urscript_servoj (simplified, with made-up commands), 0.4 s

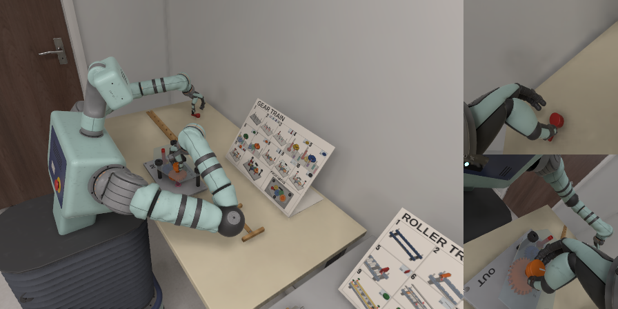R joints 71 53 -27 138 126 -102 35, 357 -69 110, 0 -1 -100, 0 100 -1, 26, tips 11 21 104, 20 59 105, 4 59 105. L joints 73 67 -40 74 82 -81 57, 703 393 50, 0 0 -100, -98 -21 0, 38, tips 13 -14 105, 20 -64 106, 5 -65 105. Torso joints 119. Base. Camera -8 -872 807, 49 64 -59, 82 -56 7
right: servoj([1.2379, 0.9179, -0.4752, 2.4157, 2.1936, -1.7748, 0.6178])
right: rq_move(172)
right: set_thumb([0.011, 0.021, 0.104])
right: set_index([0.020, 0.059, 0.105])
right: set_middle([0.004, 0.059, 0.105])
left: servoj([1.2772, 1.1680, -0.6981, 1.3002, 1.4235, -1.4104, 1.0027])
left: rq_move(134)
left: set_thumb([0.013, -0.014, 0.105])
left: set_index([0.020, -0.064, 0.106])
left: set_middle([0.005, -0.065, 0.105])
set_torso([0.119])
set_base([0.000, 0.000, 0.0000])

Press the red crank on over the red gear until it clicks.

right: servoj([1.1994, 0.9103, -0.4842, 2.4225, 2.1567, -1.7704, 0.5982])
right: rq_move(219)
right: set_thumb([0.015, 0.043, 0.097])
right: set_index([0.019, 0.049, 0.102])
right: set_middle([0.004, 0.048, 0.101])
left: servoj([1.2239, 1.1418, -0.7066, 1.2905, 1.3629, -1.3346, 0.9920])
left: rq_move(240)
left: set_thumb([0.013, -0.025, 0.105])
left: set_index([0.020, -0.051, 0.106])
left: set_middle([0.005, -0.051, 0.106])
